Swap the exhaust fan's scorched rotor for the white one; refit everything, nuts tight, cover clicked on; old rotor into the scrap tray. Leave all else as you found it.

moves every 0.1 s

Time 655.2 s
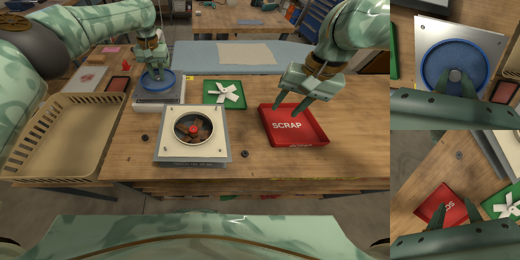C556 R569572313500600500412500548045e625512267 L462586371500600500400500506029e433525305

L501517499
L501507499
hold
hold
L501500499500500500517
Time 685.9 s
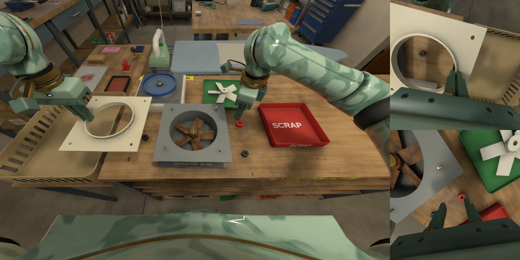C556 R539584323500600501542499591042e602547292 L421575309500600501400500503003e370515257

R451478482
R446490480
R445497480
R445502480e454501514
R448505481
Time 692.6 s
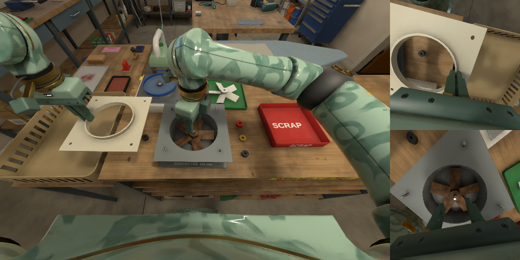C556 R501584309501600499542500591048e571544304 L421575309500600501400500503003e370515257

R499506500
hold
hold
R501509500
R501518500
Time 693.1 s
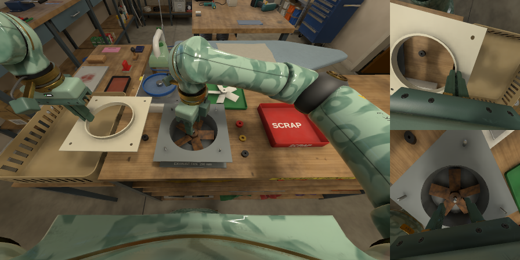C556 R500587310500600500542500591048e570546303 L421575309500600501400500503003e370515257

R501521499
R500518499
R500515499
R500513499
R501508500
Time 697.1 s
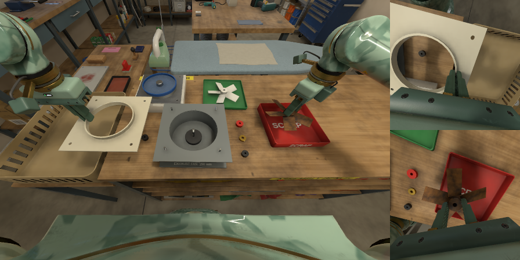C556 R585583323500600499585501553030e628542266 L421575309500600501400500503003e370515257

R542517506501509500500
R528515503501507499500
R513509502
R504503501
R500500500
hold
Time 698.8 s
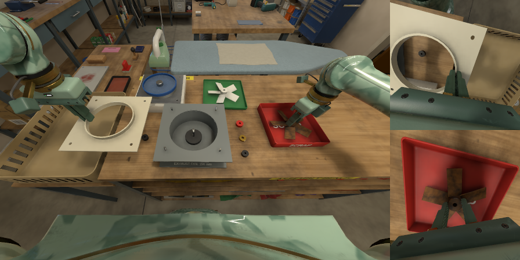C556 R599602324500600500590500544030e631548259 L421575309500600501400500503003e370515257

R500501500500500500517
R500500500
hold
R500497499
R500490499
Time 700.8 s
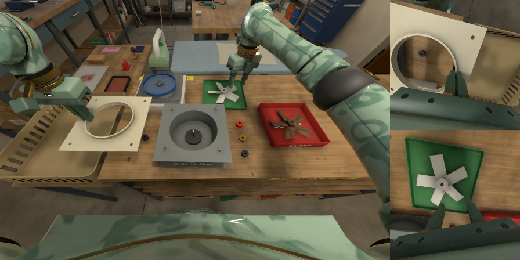C556 R545588367500600499595500532047e580543302 L421575309500600501400500503003e370515257

R469503523501502500500
R480506515502502500500
R491505508
hold
hold
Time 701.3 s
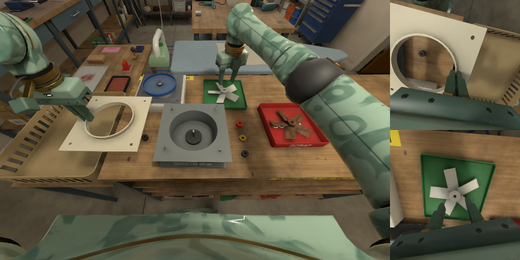C556 R537590372500600500596500530047e563540305 L421575309500600501400500503003e370515257

R501500500500500500500
hold
hold
R499509500
R499518500
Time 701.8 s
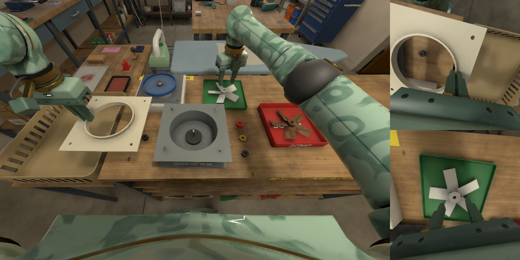C556 R537593373500600500596500530047e562540305 L421575309500600501400500503003e370515257

R499521500
R500517500
R500515500
R501513500
R500508500
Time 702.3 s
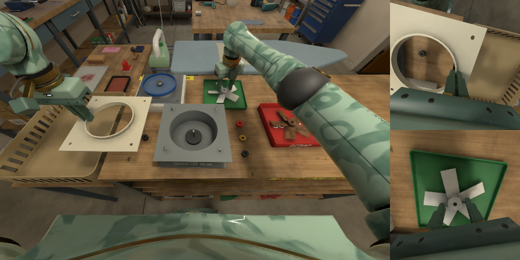C556 R537601373500600500596500530047e560544304 L421575309500600501400500503003e370515257

hold
R500499499
hold
hold
R500500500500500500460
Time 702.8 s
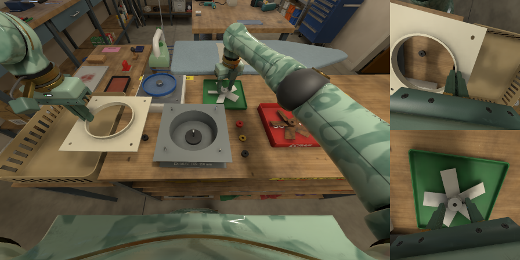C556 R537601373500600500596500529046e560545304 L421575309500600501400500503003e370515257

R500499500500500500460
R500499499500500500468
R500499499
hold
hold
R500494500
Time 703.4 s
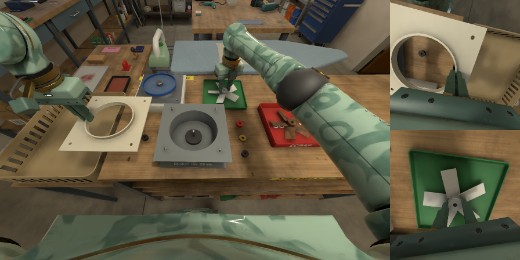C556 R537601373500600500596500529031e560545304 L421575309500600501400500503003e370515257

R500487499
R500478499
R499471498
R494463490e517487500
R489460479
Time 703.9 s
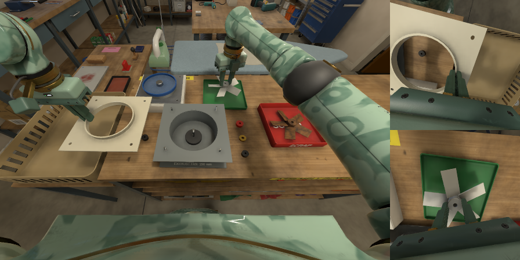C556 R536589371500600500596500529031e564540304 L421575309500600501400500503003e370515257

R484461469
R481466464
R477474459
R476481456
R475489453
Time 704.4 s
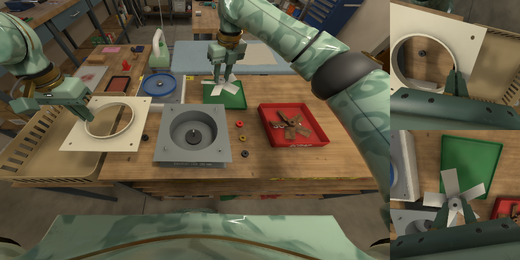C556 R527575355500600501596500530031e576536304 L421575309500600500400500503003e370515257

R474495452
R473499452
R473499452
R473499452
R473500452
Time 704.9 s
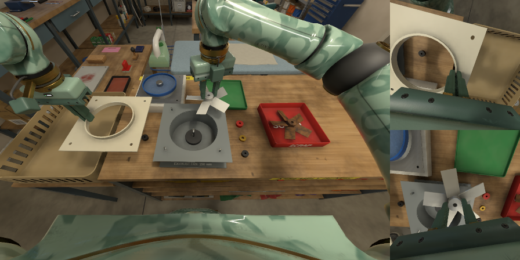C556 R512573329500600501596500530031e578532303 L421575309500600500400500503003e370515257

R474503453
R475505455
R480509465
R487511477
R494508489
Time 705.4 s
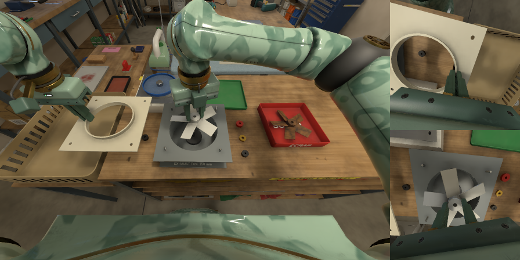C556 R501576310500600501596500530031e572531304 L421575309500600501400500503003e370515257

hold
hold
hold
R500507499
R500514499
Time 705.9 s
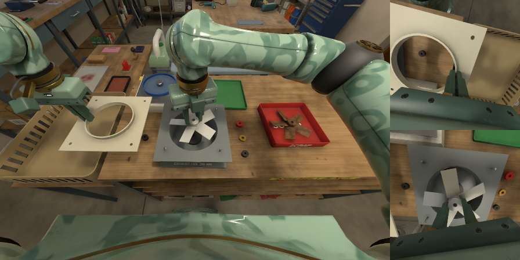C556 R500579309500600500596500530031e572532304 L421575309500600501400500503003e370515257

R500516500
R500513500
R500508499
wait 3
R500499500
hold
R499500500
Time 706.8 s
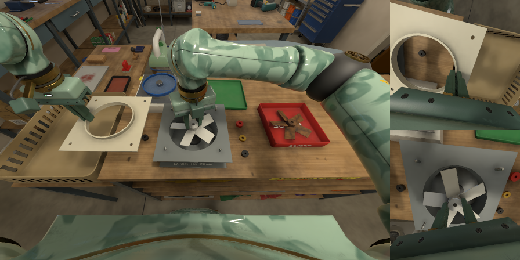C556 R500584309500600500596500530031e572537304 L421575309500600501400500503003e370515257

R500503500
R500505500
R500505500
R500505499
R500505499
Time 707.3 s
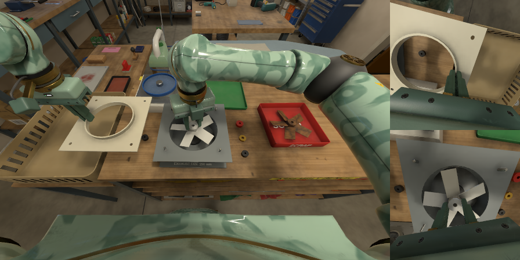C556 R500586310500600500596500530031e571539304 L421575309500600501400500503003e370515257

R500506499
R500506500
R500505500
R500505500
R500505499
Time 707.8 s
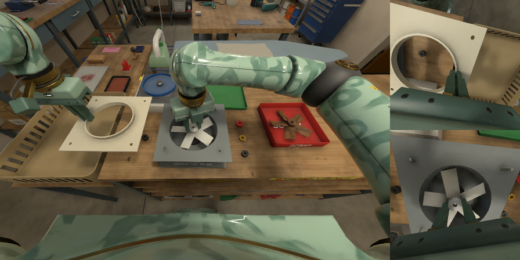C556 R500589310500600500596500529031e571541304 L421575309500600501400500503003e370515257

R500506499
R500505499
R500505500
R500505500
R500505500
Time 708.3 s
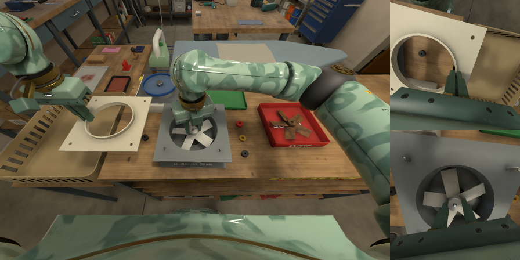C556 R500592310500600500596500529031e572544304 L421575309500600501400500503003e370515257

R500506499
R500506499
R500505499
R500505500
R500505500
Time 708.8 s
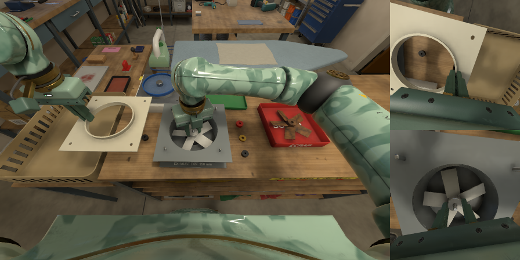C556 R500595310500600500596500530031e572546303 L421575309500600501400500503003e370515257

R500505499
R500503499
hold
hold
R500501499500500500517
R500500499
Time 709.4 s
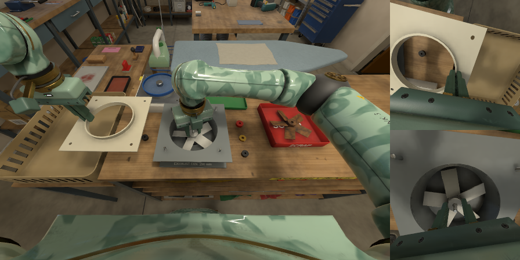C556 R500596310500600500596500530036e572547303 L421575309500600501400500503003e370515257

hold
R500497500
R500490500
R500481500
R500468499
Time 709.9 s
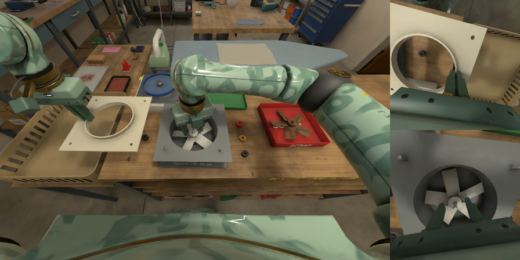C556 R500593310500600500596500529048e572544303 L421575309500600501400500503003e370515257

R503459499500500500495e502471503
R519464500
R536476500
R548488500
R552495500
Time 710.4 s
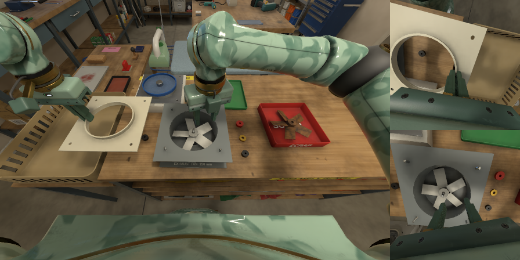C556 R509578310499600501596500530043e583533302 L421575309500600501400500503003e370515257

R553500500
R553504500
R552510500
R548518500
R540529499e531527474
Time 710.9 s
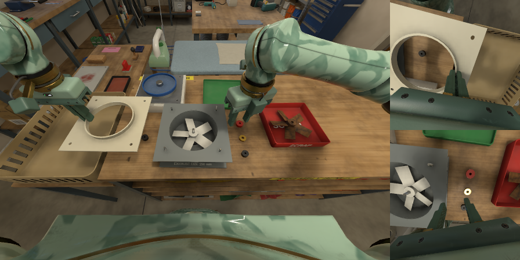C556 R536580310499600501596501530043e607537290 L421575309500600501400500503003e370515257

R531536499
R521533499
R512525500
R505513500
hold
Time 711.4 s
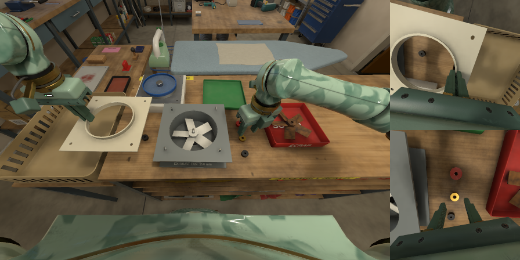C556 R548596310500600500596500530043e614549282 L421575309500600501400500503003e370515257

hold
hold
R499509499
R499518499
R499520499
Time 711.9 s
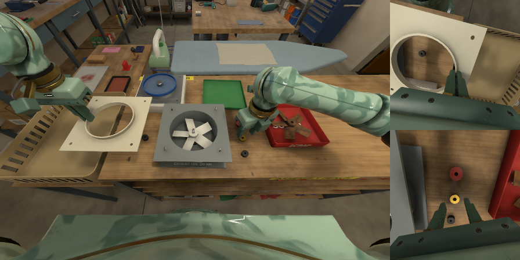C556 R548600310500600500596500529043e614551281 L421575309500600501400500503003e370515257

R500517499
R500515499
R500513500500500500500
R500508500
hold
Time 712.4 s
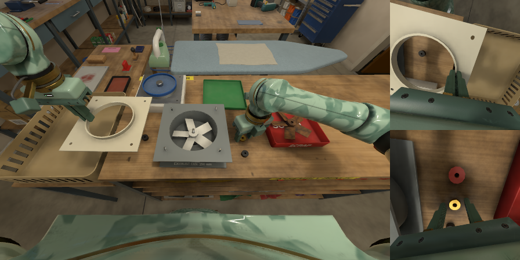C556 R548607310500600500596500529043e614556280 L421575309500600501400500503003e370515257

R500500499
hold
R500500499500500500460
R500499499500500500460
R500499500500500500472
R500499500
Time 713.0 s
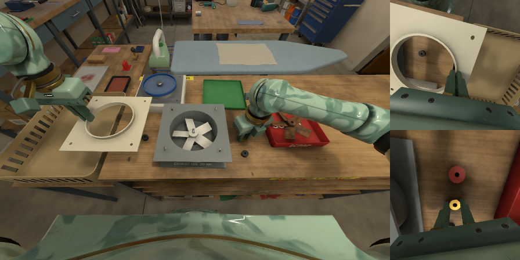C556 R548607310500600500596500530024e614556280 L421575309500600501400500503003e370515257

hold
hold
R500492499
R499483500
R494468500
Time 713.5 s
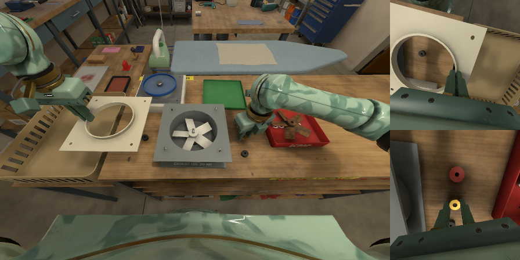C556 R548604310500600500596500529024e614554281 L421575309500600501400500503003e370515257

R487455499
R481448499
R475450499
R465460499
R456472498
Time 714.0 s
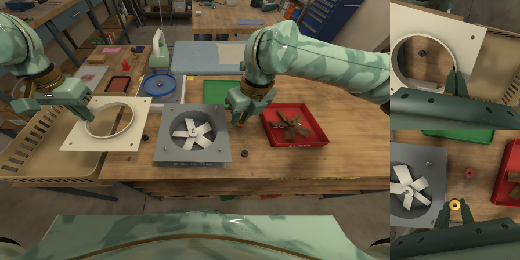C556 R534580309500600500596500530024e605537291 L421575309500600501400500503003e370515257

R448485498
R444494498
R443499498e448499520
R445501498e448502516
R456505498e458505510
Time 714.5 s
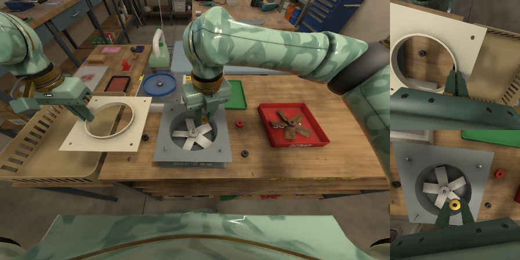C556 R506577308501600499595499530024e579532303 L421575309500600501400500503003e370515257

R470508499
R485506499
hold
hold
hold
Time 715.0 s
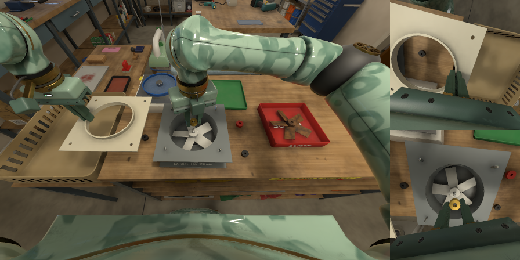C556 R500579308500600500596500530024e572534304 L421575309500600501400500503003e370515257

R500510501
R500519502
R500522502
R500518501
R500510500
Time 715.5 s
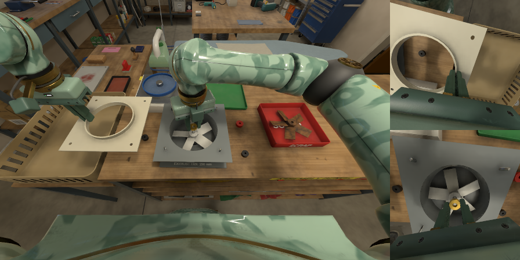C556 R500587309500600500596500530024e572540304 L421575309500600501400500503003e370515257

hold
hold
R500500500
R500502500
R500504499
R501505499
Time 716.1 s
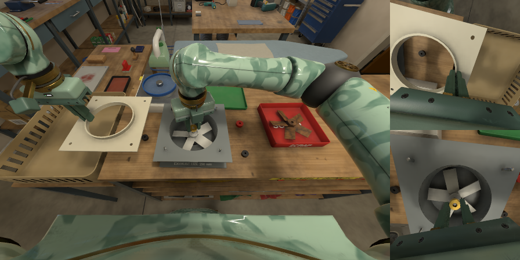C556 R500589309500600500596500530024e572541304 L421575309500600501400500503003e370515257

R501506499
R500506499
R500505500
R500505500
R500506499
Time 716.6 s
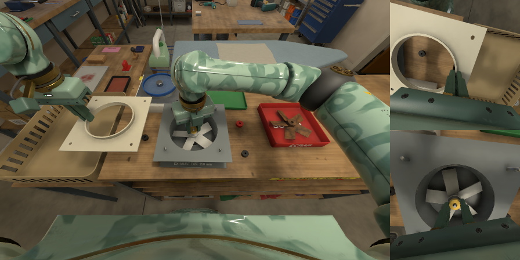C556 R500592310500600500596500530024e572544303 L421575309500600501400500503003e370515257

R500506499
R500505499
R500505500
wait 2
R501501499
hold
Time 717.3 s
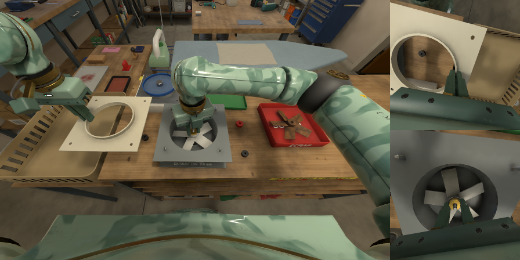C556 R500595310500600500596500530024e572546303 L421575309500600501400500503003e370515257

R501501499500500500519
hold
R500499500
hold
R500497499
